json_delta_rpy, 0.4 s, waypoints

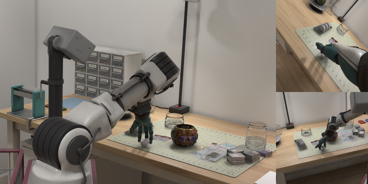R 577 598 38, -6 -14 -99, 40 90 -15, 13, tips 67 89 86, 31 102 121, 6 134 119, -19 105 123. Camera 293 -1223 674, 14 96 -22, 99 -14 4

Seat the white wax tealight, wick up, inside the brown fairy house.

{"arm": {"position": {"x": 1.2, "y": -2.8, "z": 5.4}, "rotation": {"roll": -1.0, "pitch": 0.4, "yaw": -0.8}, "thumb": {"thumb_x": 0.5, "thumb_y": -0.6, "thumb_z": 0.1}, "index": {"index_x": -2.2, "index_y": 3.3, "index_z": 0.1}, "middle": {"middle_x": 0.0, "middle_y": -2.0, "middle_z": 1.0}, "ring": {"ring_x": 1.0, "ring_y": 4.0, "ring_z": -1.0}}}
